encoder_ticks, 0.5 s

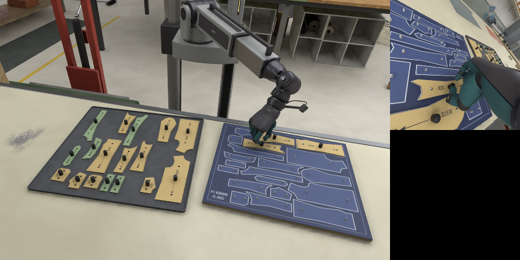R joints -36 84 165 -37 -78 83, 664 314 32, 0 1 -100, 75 -67 -1, 2, tips 18 31 105, 19 64 105, 7 32 73, -8 29 67, -17 31 59. Torso joints 599. Base. Camera 1451 154 685, -78 -8 -62, -14 99 4
1643,3006,165,1633,1165,2997,2,18,31,105,19,64,105,7,32,73,-8,29,67,-17,31,59,599,0,0,2048

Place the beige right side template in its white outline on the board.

1745,3012,116,1695,1331,2725,8,18,28,104,18,67,105,6,36,85,-9,30,76,-17,32,66,599,0,0,2048
